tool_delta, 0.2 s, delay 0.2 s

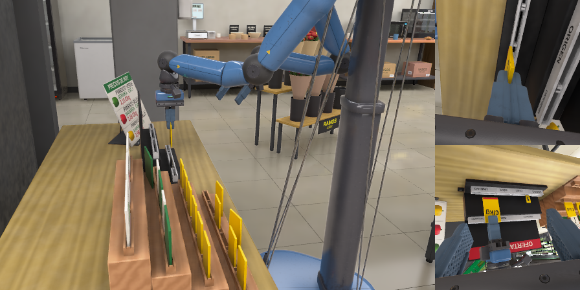R 49 326 1427, -55 66 -52, 67 -2 -74, 94. L -162 404 1323, 1 100 -1, -98 0 -21, 3. Base. Camera 1383, 1 34 94, 100 -2 0

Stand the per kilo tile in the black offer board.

R500500500 L475509508500499500497 B500500500
